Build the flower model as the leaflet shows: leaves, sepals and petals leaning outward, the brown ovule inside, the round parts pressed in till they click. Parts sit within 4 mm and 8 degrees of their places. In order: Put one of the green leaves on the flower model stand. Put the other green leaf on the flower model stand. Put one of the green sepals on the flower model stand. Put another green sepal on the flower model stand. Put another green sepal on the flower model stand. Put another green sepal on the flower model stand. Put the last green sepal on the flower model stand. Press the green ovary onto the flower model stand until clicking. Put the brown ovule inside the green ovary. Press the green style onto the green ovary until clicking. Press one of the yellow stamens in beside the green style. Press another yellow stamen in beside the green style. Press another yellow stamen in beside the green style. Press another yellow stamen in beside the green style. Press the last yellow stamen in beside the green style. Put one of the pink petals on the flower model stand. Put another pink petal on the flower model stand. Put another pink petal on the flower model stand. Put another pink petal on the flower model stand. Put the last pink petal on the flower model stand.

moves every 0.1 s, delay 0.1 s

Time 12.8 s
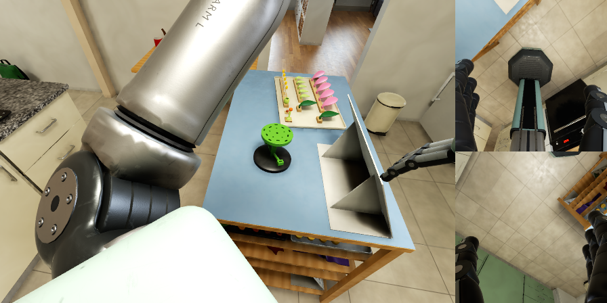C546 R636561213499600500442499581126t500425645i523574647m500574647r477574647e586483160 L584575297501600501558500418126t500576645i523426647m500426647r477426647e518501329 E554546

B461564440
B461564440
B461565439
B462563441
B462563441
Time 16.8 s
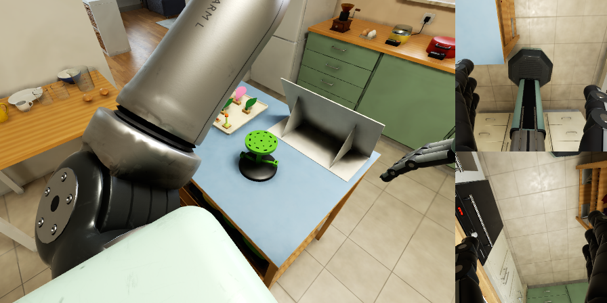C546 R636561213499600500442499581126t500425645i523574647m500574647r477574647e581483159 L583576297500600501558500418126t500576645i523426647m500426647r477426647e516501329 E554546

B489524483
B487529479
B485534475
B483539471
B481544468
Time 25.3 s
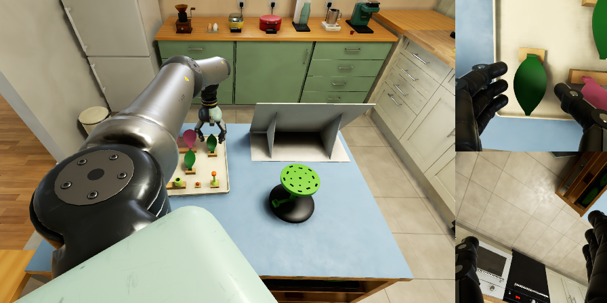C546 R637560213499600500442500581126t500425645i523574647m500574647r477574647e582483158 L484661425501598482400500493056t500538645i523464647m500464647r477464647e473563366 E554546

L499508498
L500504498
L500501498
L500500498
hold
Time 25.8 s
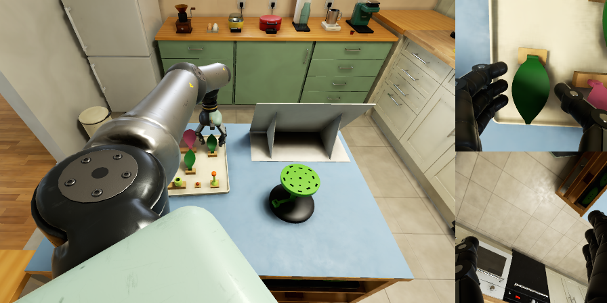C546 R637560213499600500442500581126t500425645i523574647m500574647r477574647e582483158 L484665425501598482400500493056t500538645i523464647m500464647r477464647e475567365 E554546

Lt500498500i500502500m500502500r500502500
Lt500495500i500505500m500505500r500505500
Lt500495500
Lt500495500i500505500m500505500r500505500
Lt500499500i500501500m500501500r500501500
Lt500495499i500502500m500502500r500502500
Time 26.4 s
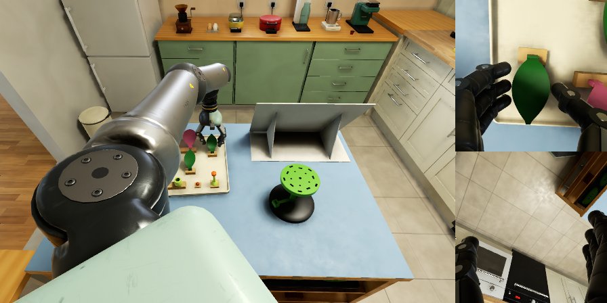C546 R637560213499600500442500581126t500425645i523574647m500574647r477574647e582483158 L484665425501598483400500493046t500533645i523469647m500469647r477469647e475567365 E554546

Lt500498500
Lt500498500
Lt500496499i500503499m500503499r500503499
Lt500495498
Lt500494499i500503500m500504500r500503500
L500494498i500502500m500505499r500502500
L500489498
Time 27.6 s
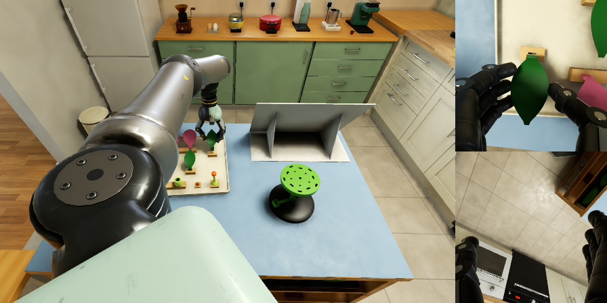C546 R637560213499600500442500581126t500425645i523574647m500574647r477574647e582483158 L484659425501598483400500493042t500529645i523474646m500469647r477474646e473562366 E554546

L499499498
Lt500499500i500499500r500499500
hold
L502493494500501500500
L508484487500503500500m500503499
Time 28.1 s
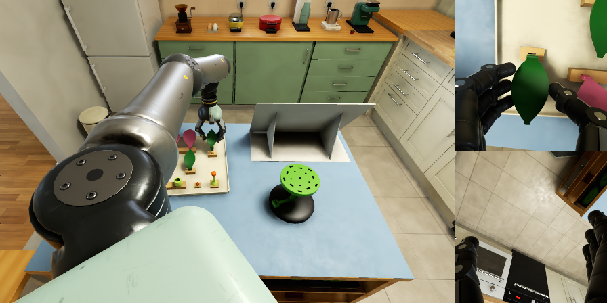C546 R637560213499600500442500581126t500425645i523574647m500574647r477574647e582483158 L484659425501598483400500493043t500530645i523473646m500469647r477473646e473562366 E554546

L517477476500507500500
L526474465500512500500m500504499
L534473457500516500500t500497499e475478498
L540474454500517500500i500501500r500501500e488481498
L546475454500518500500t500496499
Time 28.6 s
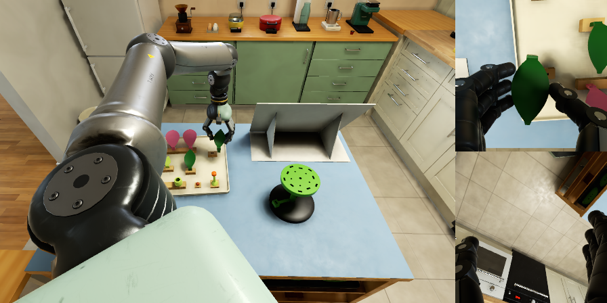C546 R637560213499600500442500581126t500425645i523574647m500574647r477574647e582483158 L495648412498599483400500510043t500530645i523473646m500470647r477473646e458551366 E554546

L548475457499519500500m500505499
L550475460499520500500e527482501
L552474463499520500500t500497499m500504499e536478500
L553474465499519500500e543474497
L554474468500519499500t500498499i500499500r500499500e548474494
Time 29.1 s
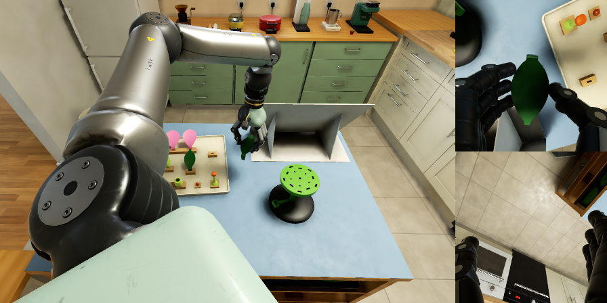C546 R637560213499600500442500581126t500425645i523574647m500574647r477574647e582483158 L521635390492599486411499545042t500530645i523474646m500470647r477474646e466542366 E554546

L556474471500519499500t500498500e553474489
L557474475500519500500t500497499i500501500m500505499r500501500e558476484
L559475479500519500500t500495499e562480479
L561477482500519499500m500505499e565486474
L561485485500519499500m500506499e567490466
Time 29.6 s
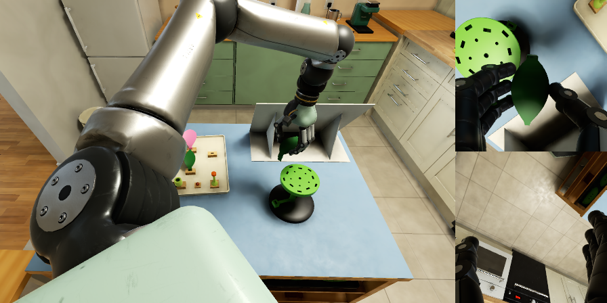C546 R637560213499600500442500581126t500425645i523574647m500574647r477574647e581483158 L552621375487599490432499574042t500530644i523474646m500470647r477474646e494528359 E554546

L562498488500519499500m500505500e571502460
L555517492500516499500t500497500
L540541494500512499500t500498500i500499500m500504499r500499500
L523554498501507499500t500499500m500504499
L509555500501504499500
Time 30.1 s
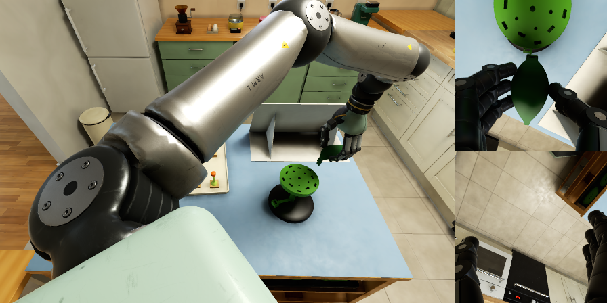C546 R636561213499600500442500581126t500425645i523574647m500574647r477574647e581483159 L582626370485599493458500591042t500530645i523474646m500469647r477475646e526533341 E554546

L501548501i500499500r500499500
L498538501e508537495
L498526500m500504499
L497512499t500497499m500505499
Lt500496499i500501500r500501500
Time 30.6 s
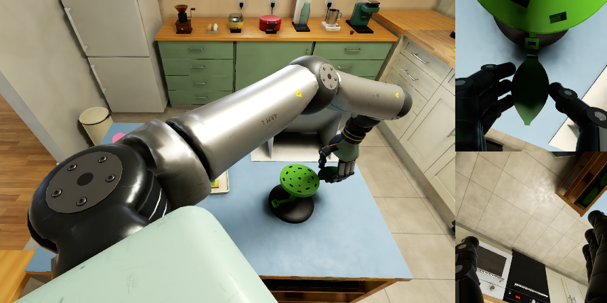C546 R636560213499600500442500581126t500425645i523574647m500574647r477574647e581483158 L585649370485599494462500592043t500530645i523473646m500470647r477473646e533552338 E554546

Lt500495499
Lm500506499
hold
Lt500497499m500504499
L497500501t500498500
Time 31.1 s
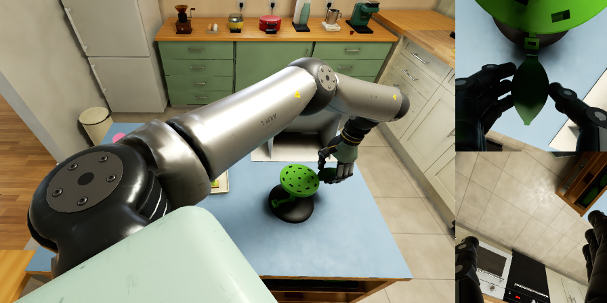C546 R636560213499600500442500581126t500425645i523574647m500574647r477574647e581483158 L585650370486599495462499592042t500529645i523474646m500470647r477474646e533552338 E554546

L496500501i500499500r500499500
Lm500504500
hold
hold
L494500497
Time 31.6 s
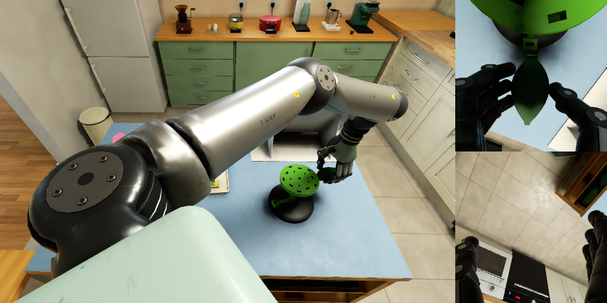C546 R636560213499600500442500581126t500425645i523574647m500574647r477574647e581483158 L585650370486599495462499592043t500530645i523473646m500470647r477473646e532552339 E554546

L491501495
L490501494
L491501495
L494501497t500498499
L497501498
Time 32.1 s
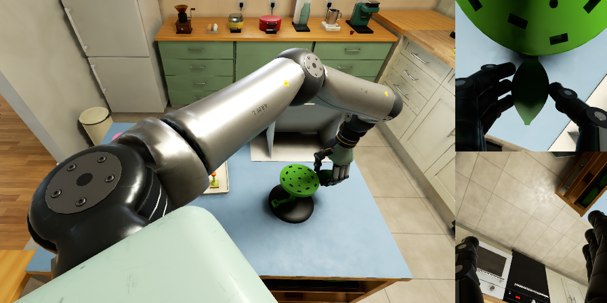C546 R636560213499600500442500581126t500425645i523574647m500574647r477574647e581483158 L582651368486599495461499592043t500530645i523473646m500470647r477473646e528550343 E554546

L498502498
L498503499t500497500m500505499
L498504499t500495500i500501500r500501500
L497504499t500495499m500506499
L497503499
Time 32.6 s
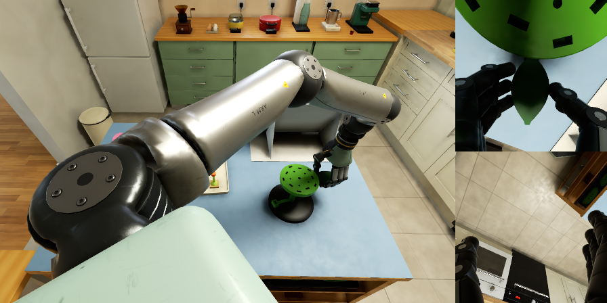C546 R636561213499600500442500581126t500425645i523574647m500574647r477574647e581483158 L581653368486599495462499592042t500530645i523474646m500470647r477474646e528551343 E554546

Lt500497499m500504499
Lt500498500
L499499500t500499500i500499500r500499500
Lm500504499
hold
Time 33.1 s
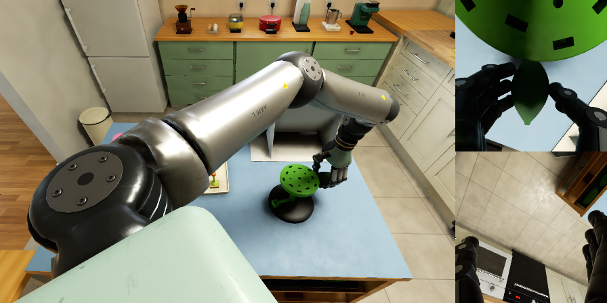C546 R636560213499600500442500581126t500425645i523574647m500574647r477574647e581483158 L581654368486599495462499592042t500530645i523474646m500470647r477474646e528552343 E554546

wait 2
L498501499t500497499
L497504499
L497505499
L498503499
L498502499t500499500m500501500
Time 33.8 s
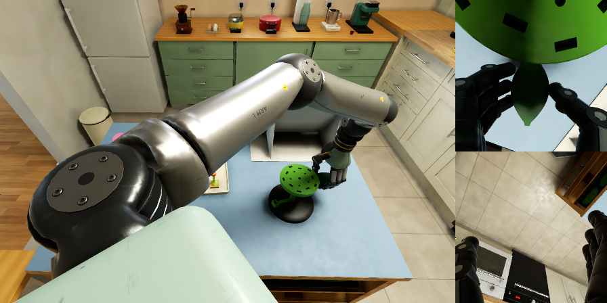C546 R636560213499600500442500581126t500425645i523574647m500574647r477574647e581483158 L581655368486599495462499592042t500530645i523473646m500470647r477473646e528553343 E554546

Lt500501500m500499500
Lt500502500i500499500m500498500r500499500
Li500498500m500498500r500498500
Lt500503500i500497500m500497500r500497500
Lt500506500i500493500m500494500r500493500
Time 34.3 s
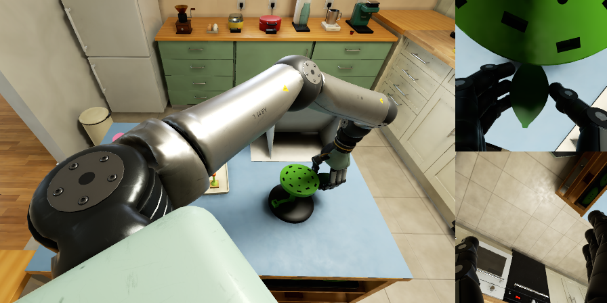C546 R636560213499600500442500581126t500425645i523574647m500574647r477574647e581483158 L581656368486599495462499592043t500530645i523472646m500469646r477473646e528553343 E554546

Lt500507500i500492500m500493500r500492500
Lm500496500
Lm500499500
L498497499
L498485499
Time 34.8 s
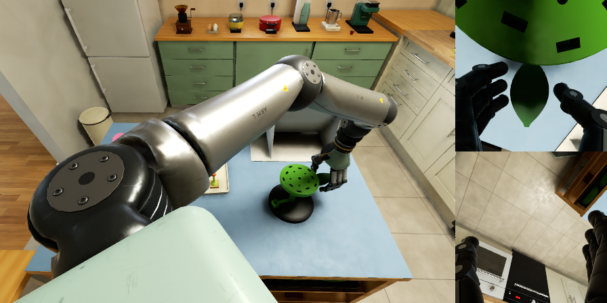C546 R636560213499600500442500581126t500425645i523574647m500574647r477574647e581483158 L581656368486599495462499592056t500537645i523464646m500463646r477464646e528553343 E554546

L497470501
L490456505
L480450511
L464460521
L450477529
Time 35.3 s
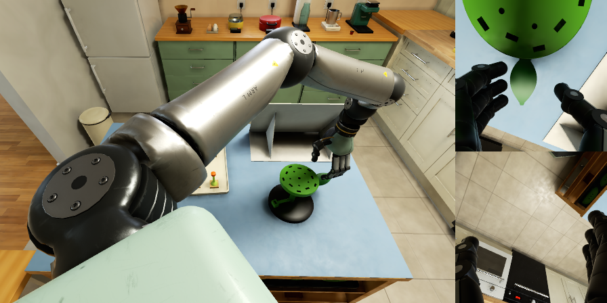C546 R636561213499600500442499581126t500425645i523574647m500574647r477574647e581483158 L577639370486599495462499592056t500538645i523464646m500463646r477464646e521541348 E554546

L443495534e460490522
L443509535
L447519532
L452525528
L466528519
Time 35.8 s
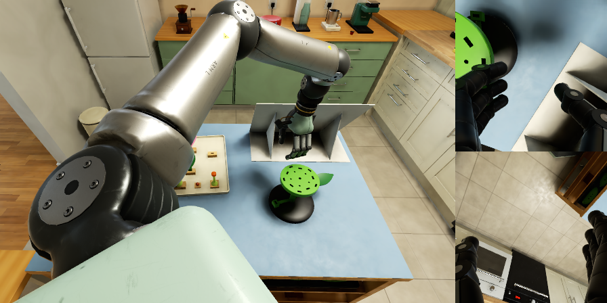C546 R636560213499600500442500581126t500425645i523574647m500574647r477574647e582484158 L550638388486599495462500592056t500538645i523464646m500463646r477464646e499537359 E554546

L477527512e492522506
L489516505
L496505501
hold
hold
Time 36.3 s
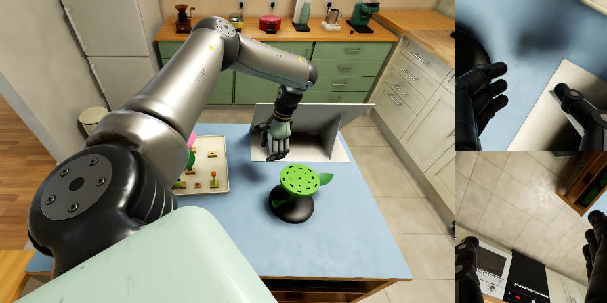C546 R637560213499600500442500581126t500425645i523574647m500574647r477574647e581483158 L539648394486599495462499592056t500538645i523464646m500463646r477464646e492544363 E554546

hold
hold
L501499499
L501499498
hold
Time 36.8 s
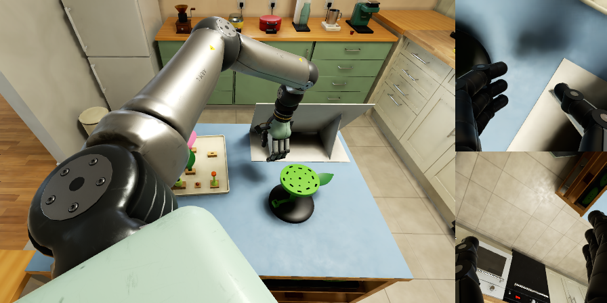C546 R636560213499600500442500581126t500425645i523574647m500574647r477574647e581483158 L539648394486599495462499592056t500538645i523464646m500463646r477464646e492544363 E554546

hold
hold
B500500504
L500499499 B500500516
B500499532
B500498547
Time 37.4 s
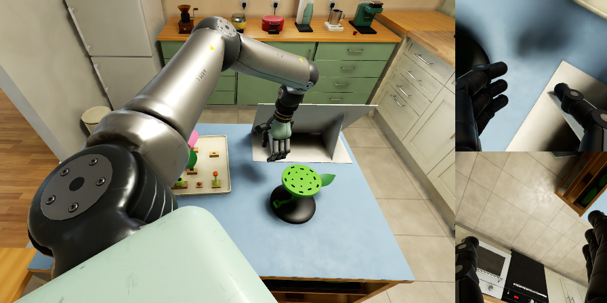C546 R636560213499600500442499581126t500425645i523574647m500574647r477574647e581484159 L539648394486599495462499592056t500538645i523464646m500463646r477464646e492544363 E554546

B500498558
B500498565
B500498566
B501499562
B501499556
